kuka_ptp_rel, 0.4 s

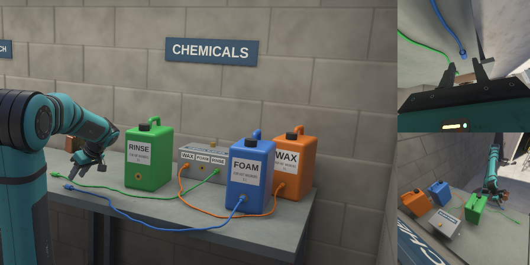R joints -35 -12 121 38 61 -80, 404 391 68, -12 57 -81, -98 -18 2, 40. Camera -329 -780 520, 76 62 -20, 64 -77 6

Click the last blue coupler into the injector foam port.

PTP_REL {A1 -0.31, A2 0.15, A3 -0.06, A4 -0.29, A5 -0.09, A6 0.19}
